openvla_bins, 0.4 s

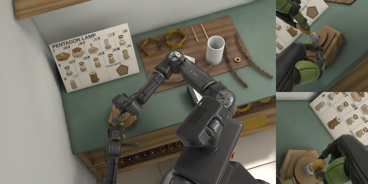R -89 89 1807, 7 43 90, -67 -65 36, 8, tips 14 31 124, 17 64 125, 7 45 70, -10 42 62, -21 40 56. L -84 222 1822, 9 31 95, 9 94 -32, 0, tips 32 -78 94, 29 -109 121, 6 -40 64, -10 -37 58, -22 -37 55. Base. Camera 1740, -9 -46 -88

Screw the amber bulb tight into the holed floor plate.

128 128 128 128 128 128 43 124 113 132 127 142 131 128 128 128 128 128 128 128 128 128 128 128 128 128 128 128 0 128 128 128 129 127 128 128 128 128 128 128 128 128 128 128 128 128 128
